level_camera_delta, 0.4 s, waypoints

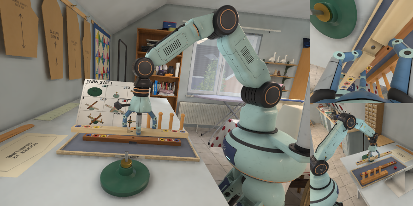R -44 250 557, 0 100 0, -3 0 100, 84, tips 0 -6 143, 60 39 145, -60 42 145. Base. Camera 1212, 2 22 98, 100 -8 0

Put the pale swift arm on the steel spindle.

R503474392500501500486t500519487i493482502m505486502
